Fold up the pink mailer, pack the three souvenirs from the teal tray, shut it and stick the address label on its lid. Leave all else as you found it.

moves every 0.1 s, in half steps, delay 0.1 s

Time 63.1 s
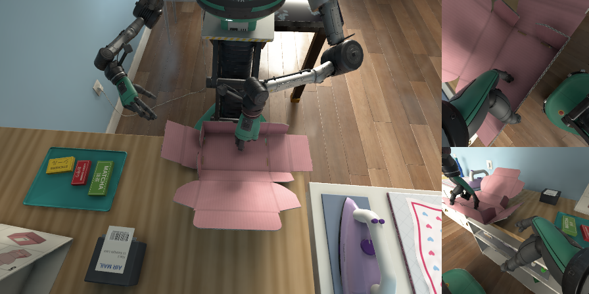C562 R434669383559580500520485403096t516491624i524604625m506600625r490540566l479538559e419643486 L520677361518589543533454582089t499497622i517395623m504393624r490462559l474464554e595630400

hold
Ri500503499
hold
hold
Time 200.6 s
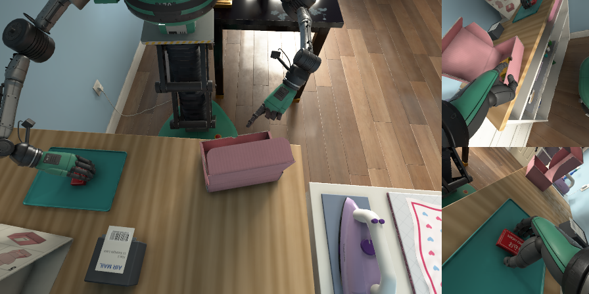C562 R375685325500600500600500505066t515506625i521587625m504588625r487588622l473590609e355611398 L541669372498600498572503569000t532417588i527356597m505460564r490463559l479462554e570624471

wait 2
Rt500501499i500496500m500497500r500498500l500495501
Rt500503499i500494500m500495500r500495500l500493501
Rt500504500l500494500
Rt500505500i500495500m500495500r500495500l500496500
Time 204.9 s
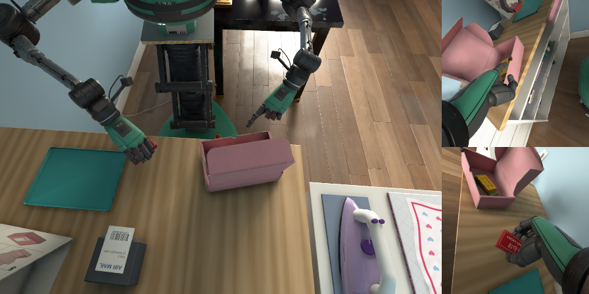C562 R440659335500600500577500436040t516517624i521572626m504572625r488571622l472569609e352600397 L541669372498600498572503569000t532417588i527356597m505460564r490463559l479462554e570624471

R595506536498526499500
R595504536498526499500
R597502533500524500500e577518464
R598500518500516500500e586510463
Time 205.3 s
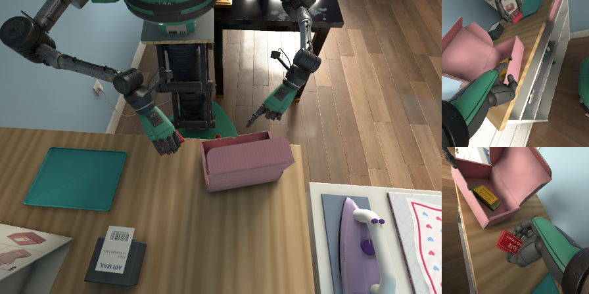C562 R461660343500600500563500422040t516517624i521572626m504572625r488571622l472569609e365605390 L541669372498600498572503569000t532417588i527356597m505460564r490463559l479462554e570624471

R598498506500508500500e590508469
R599494495e594506474
R600492489e597500480
R600494483e598498487
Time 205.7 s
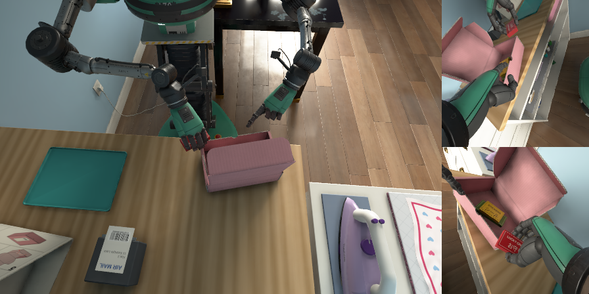C562 R482660345500600500557500418040t516517624i521572626m504572625r488571622l472569609e384607383 L541669372498600498572503569000t532417588i527356597m505460564r490463559l479462554e570624471

R598498476e599498495
R594504468499498497500e601498502
R589512466e600498511
R570530470
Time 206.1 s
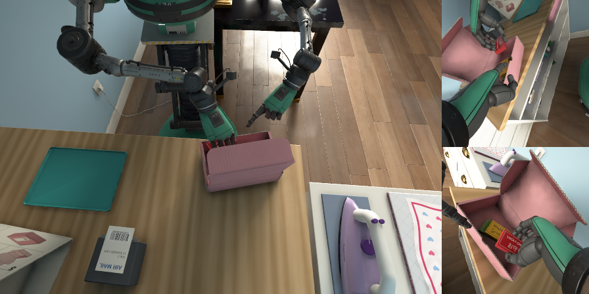C562 R503660340500600500557501418040t516517624i521572626m504572625r488571622l472569609e406606381 L541669372498600498572503569000t532417588i527356597m505460564r490463559l479462554e570624471

R551548478t499514498m499497499r500498500
R524558485
R506558494
R497548497
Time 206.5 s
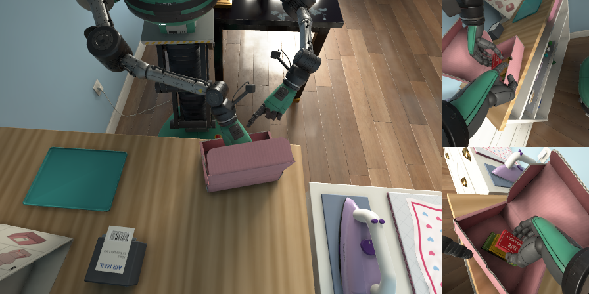C562 R515669335500600500557500418040t516517624i521572626m504572625r487572622l472569609e422609386 L541669372498600498572503569000t532417588i527356597m505460564r490463559l479462554e570624471

R498536499500500500500
R498518499
hold
hold
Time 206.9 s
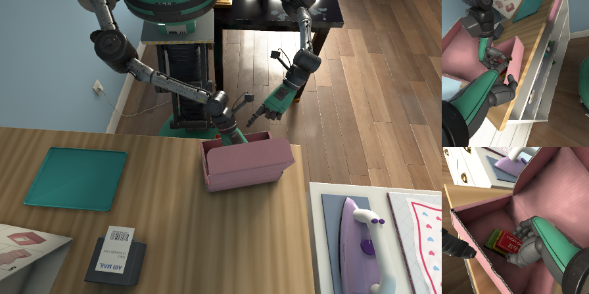C562 R515677335500600500557500418040t516517624i521572626m503572625r487572622l472569609e423612388 L541669372498600498572503569000t532417588i527356597m505460564r490463559l479462554e570624471

hold
Rt500507499i500496499m500498499r500499500
R500500500t501500500i500499500m500499500r500499500
Rt500499500i500501500m500501500r500501500l500501500
Rt500499500i500502500m500502500r500502500l500502500
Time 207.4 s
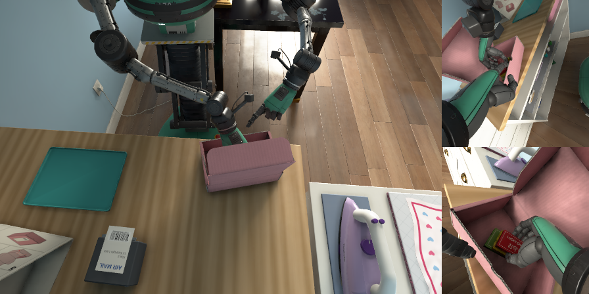C562 R515677335500600500557500418043t516515624i521573626m503573625r487572622l472569609e423613388 L541669372498600498572503569000t532417588i527356597m505460564r490463559l479462554e570624471

Rt499499500i500503500m500503500r500503500l500503500
Rt500498500i500503500m500503500r500503500l500504500
Rt499494500i500508500m500508500r500510500l500512500
Rt500496500r500508500l501511500
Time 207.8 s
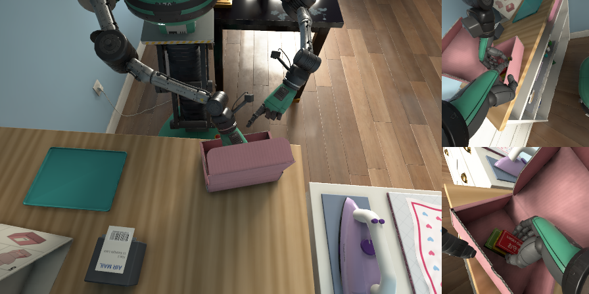C562 R515677335500600500557500418050t516513624i521577626m503577625r487577622l472576610e423613388 L541669372498600498572503569000t532417588i527356597m505460564r490463559l479462554e570624471

Rt500498500
Rm501502500l500504500
hold
hold
R499484502
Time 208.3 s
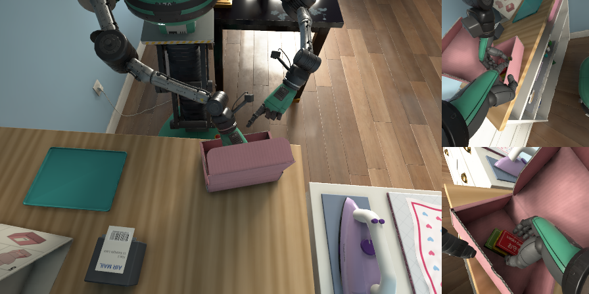C562 R515677335500600500557500418057t515510624i521582626m504583625r487583622l472585610e423613388 L541669372498600498572503569000t532417588i527356597m505460564r490463559l479462554e570624471

R498456506
R492434516e471472479
R483430534
R472438549500500500500
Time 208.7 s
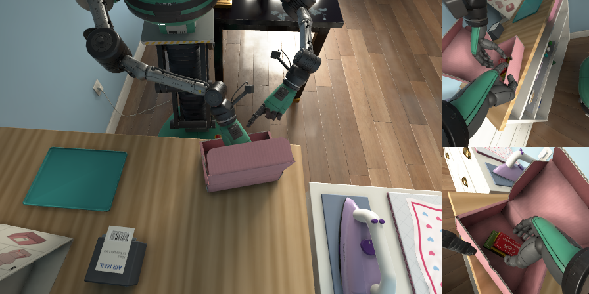C562 R514667337500600500557500418057t515510624i521582626m504583625r487583622l472585610e420609385 L541669372498600498572503569000t532417588i527356597m505460564r490463559l479462554e570624471

R457448559498500499500
R440462555494502498500 L485490499499498502500
R424476541488504493500e405498493 L462472495501492504500
R409490522483504489500 L442456485500488506500
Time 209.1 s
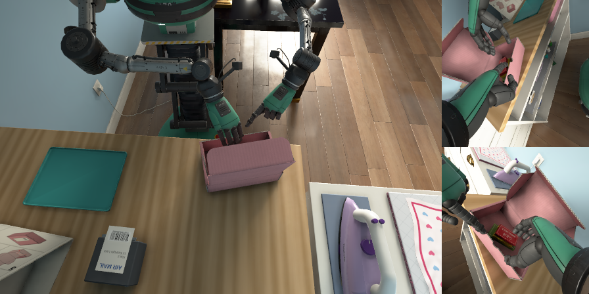C562 R504657348502600496556495417057t515510624i521582626m504583625r487583622l472585610e406607382 L539667372497600498571504570000t532417588i527356597m505460564r490463559l479462554e569624471

R401500509477504487500 L431448473498488510500
R397504503473506486500 L428446463498486510500
R397506503474506484500e385516537 L428444459498486510500
R397506503474506484500e388512547 L428444459498486512500
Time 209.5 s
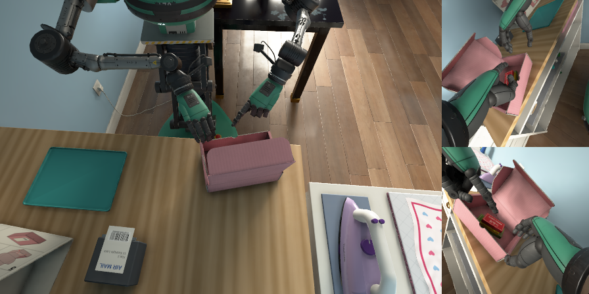C562 R483656350512597478551475418057t515510624i521582626m504583625r487583622l472585610e382610384 L524656366491600497563508577000t532417588i527356597m505460564r490463559l479462554e571624465

R397506503474506484500e392514559 L427444461498484512500
R399506504473506486500e398514570 L429444462498484510500
R397506503473506486500e404508578 L427444461500486511500
R397506501471506485500e410502584 L427444461500486513500
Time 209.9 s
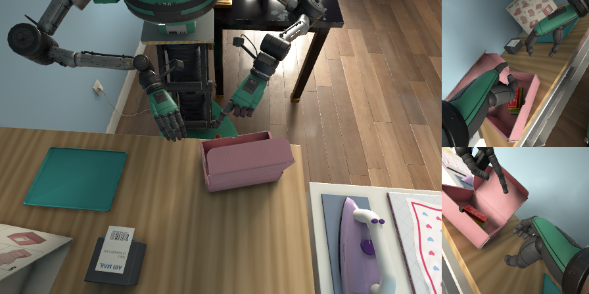C562 R462657350522588459544453423057t515510624i521582626m504583625r487583622l472585610e358613396 L508645358484599495554513583000t532417588i527356597m505460564r490463559l479462554e572623451

R397508501472506483500e419498588 L428446459498484512500
R399508502474506484500 L428444459498484512500
R397508501473506486500 L427444461498486510500
R420506503478504490500 L443456471497490508500
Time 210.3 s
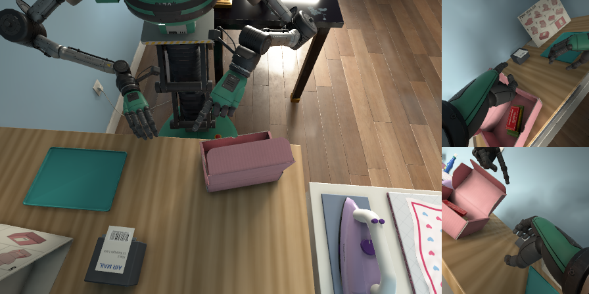C562 R438657349530573439532432434057t515510624i521582626m504583625r487583622l472585610e338611419 L490631348476597492542518589000t532417588i527356597m505460564r490463559l479462554e562629429

R461506503489500494500 L473478486499494504500
L497496497499498502500
hold
L502500501
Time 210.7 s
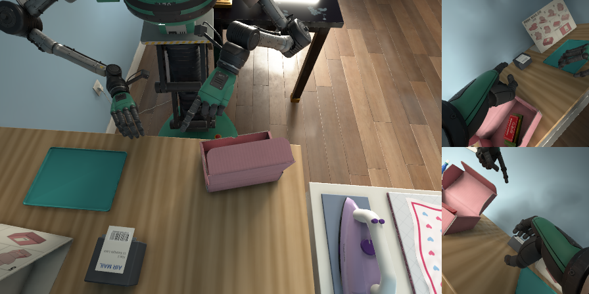C562 R433658349532569435530428438057t515510624i521582626m504583625r487583622l472585610e336610423 L487629346474596491539519590000t532417588i527356597m505460564r490463559l479462554e560630425

hold
hold
R498500499
hold
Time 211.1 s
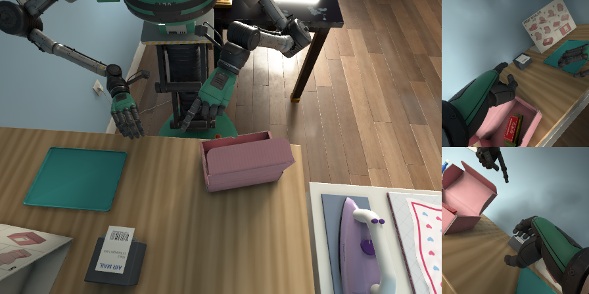C562 R433658349532569435530428437057t515510624i521582626m504583625r487583622l472585610e336610423 L486628346474596490539520590000t532417588i527356597m505460564r490463559l479462554e560630425

hold
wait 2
B499503500
B497509501
B493517502
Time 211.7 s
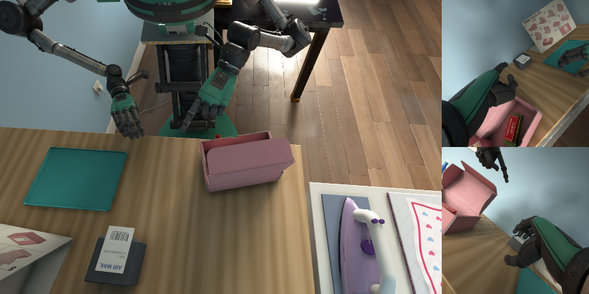C562 R433658349532569435530428437057t515510624i521582626m504583625r487583622l472585610e336610423 L486629346474596490539520590000t532417588i527356597m505460564r490463559l479462554e560630426

R505498504 B489525503
B485532504
B483538505
B481542505
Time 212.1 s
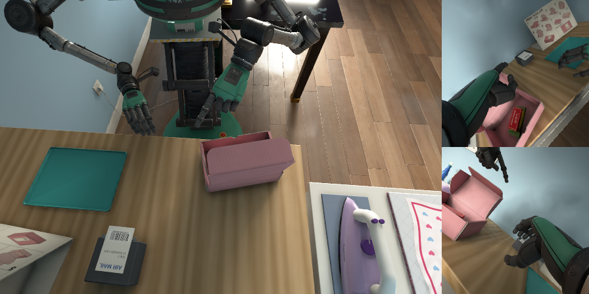C562 R443658354532569436531428438057t515510624i521582626m504583625r487583622l472585610e346610427 L497629351474596490538519590000t532417588i527356597m505460564r490463559l479462554e570630431

B481544505
B481543505
B482541505
B483538504
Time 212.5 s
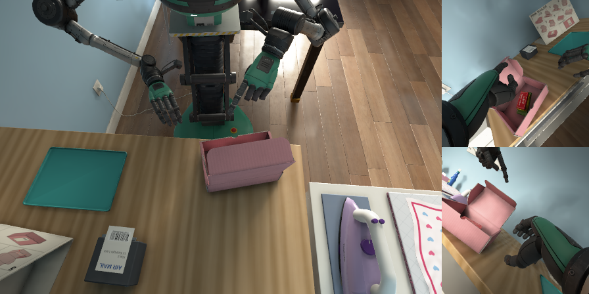C562 R464658362533569436532428438057t515510624i521582626m504583625r487583622l472585610e365610434 L518628360474596490537520591000t532417588i527356597m505460564r490463559l479462554e589630442

B486532504
B489525503
B492517502
B496509501
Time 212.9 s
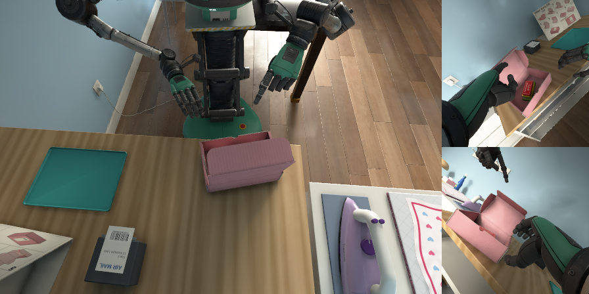C562 R479657370534569436533428439057t515510624i521582626m504583625r487583622l472585610e379610440 L533628368474596489536520591000t532417588i527356597m505460564r490463559l479462554e603630450

hold
hold
hold
hold
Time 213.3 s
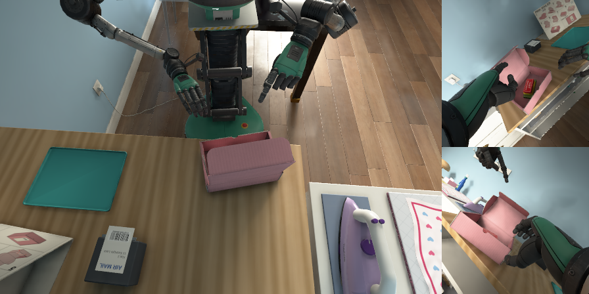C562 R481658370534569437532428439057t515510624i521582626m504583625r487583622l472585610e381610441 L535629369474596489536520591000t532417588i527356597m505460564r490463559l479462554e605630451

hold
Lt506496501m500500525r500501524l500500521
Lt514491499m499467559r497470557l491474548
Lt519486494m499408551r492413551l483426537
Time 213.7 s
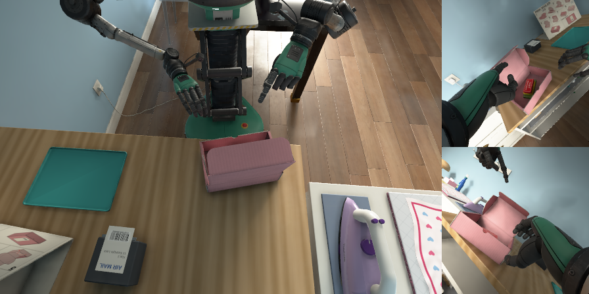C562 R481658370534569437533428439057t515510624i521582626m504583625r487583622l472585610e381610441 L535628369474596489536520591000t533416588i527356597m506462569r490465564l479464559e605630451

Lt517484487m499389510r493394512l481421511
Lt511487486l488447487
Lt504492488l498482488
Lt500497496m500492492r500492492l501493494
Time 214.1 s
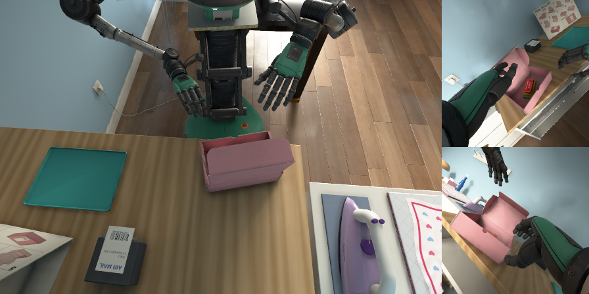C562 R481658370534569437532428439057t515510624i521582626m504583625r487583622l472585610e381610441 L535629369474596489536520591028t556399578i527356597m504355610r483363606l460386593e605630451

Lt499500500l501495495
Ll500496496
hold
Rt500497501i499505501m500492498r500497499
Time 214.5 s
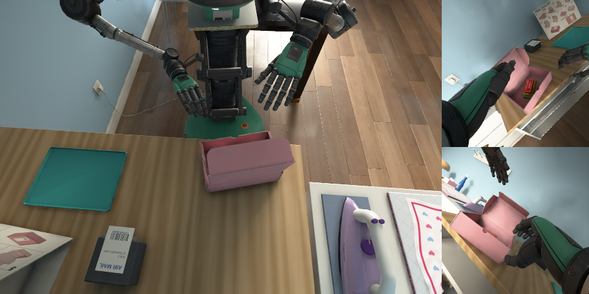C562 R481658370534569437532428439057t515510624i521582626m504583625r487583622l472585610e381610441 L535628369474596489536520591030t555396575i527356597m504347602r483356598l460378586e605630451

Rt500489501i497513501m500474485r501481492l502489500
Rt500482500i495519499m501464466r501465475l505467491
Rt500482498i495517497m502474459r502463453l506457470
Rm502488467r503479455l504469455
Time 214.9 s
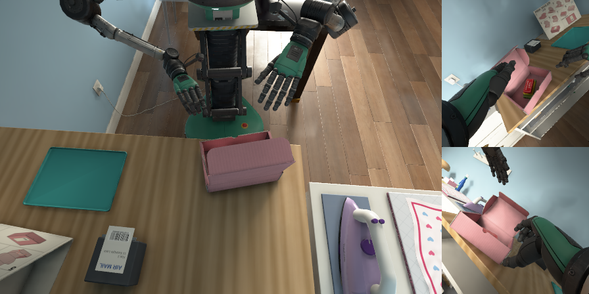C562 R481658370534569437532428439063t515496625i517600626m505550600r487553605l475560605e381610441 L535629369474596489536520591030t555396575i527356597m504347602r483356598l460377585e605630451

Rr502494472l503489462
Rt500498499m500498493r500500491l500499481
Rm500499497r500500498l501500494
R511500500t500507501i500496501r500500499l500500498 L498500489
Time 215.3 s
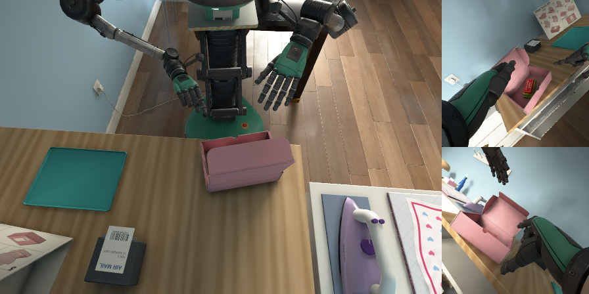C562 R481658370534569437532428439071t515489623i515606624m506544576r490540567l478539562e381610441 L535629369474596489536520591030t555396575i527356597m504347602r483356598l460377585e605630451

R545498499t500513502i500491502 L489500449
R577498498t500516501i500489501r500500499 L480500414
R590500498t500513500i500487500 L479500399
R581500499t500511500i500489500e558538451 L482500396499498502500
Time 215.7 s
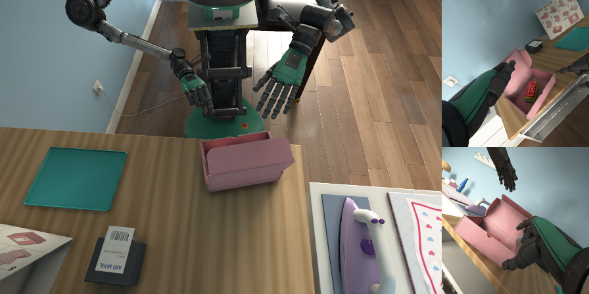C562 R490657370534569437533428439055t516500625i515596626m506543574r490540566l478539560e386615436 L533628359474596490536519591030t555396575i527356597m504347602r483356598l460377585e600630443

R546498502t500512500i500488500 L492498399497498501500
Rt500515500i500487500 L501498403
R499498502i500488500 L509500405
Rt500501500i500498500 L513512417
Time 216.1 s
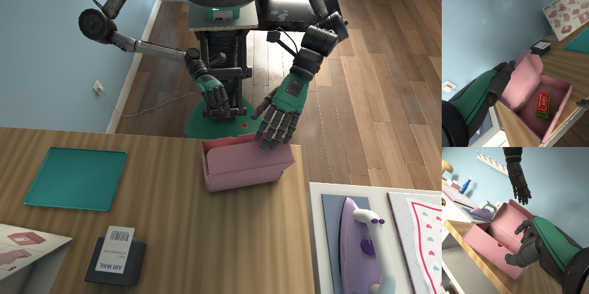C562 R501658370534570437533428439031t515516625i515581625m506543574r490540566l478539560e394620429 L531628338474596490535519592030t555396575i527356597m504347602r483356598l460377585e590627430

Rt500513497i501486497m500500498r500500498l501500498 L512532449
Rt499500500i500497500m500501500r499500500l501500500 L507548481
Rt500508499i500491499r500500499l500500499 L503548499
Rt500495501i499504501m500500501r500500501l500500501 L500540506
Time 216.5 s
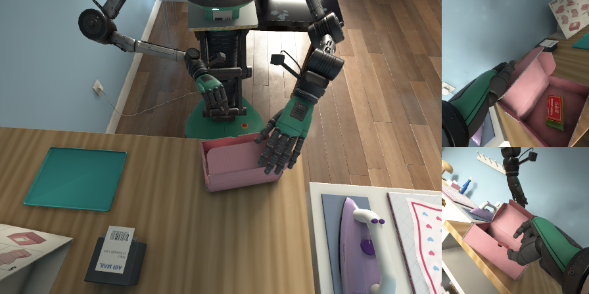C562 R501658370534570437533428439016t515525624i516570625m506544573r490540565l479539559e394620429 L533636326474596490535520591030t555396575i527356597m504347602r483356598l460377585e585626426

Rt500497501i499502501 L497528514
L494516523
Ri500501500 L492508540t499499500
L490506552i500503503
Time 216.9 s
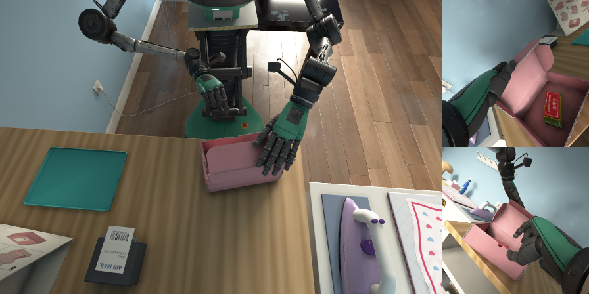C562 R501658370534569437533428439020t515522625i515572626m506544574r490540566l479539560e394620429 L532640328473596488535521591031t555396575i527354594m504347602r483356598l460377585e586629429

L490506558t501500500i500504504
L489510560i500504505
L490514558i500503504
L488518557t499500500i499505506
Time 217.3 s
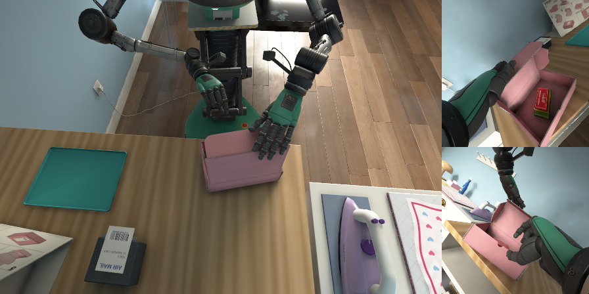C562 R501658370534569437533428439021t515522625i515572625m506544574r490540566l479539560e394620429 L530641340473596487535522591031t556396575i527354593m504346602r483356598l460377585e591633436

L489522555t499500500
L489526554i499505506
L491528550506502500500
L491526542513502500500i499505506
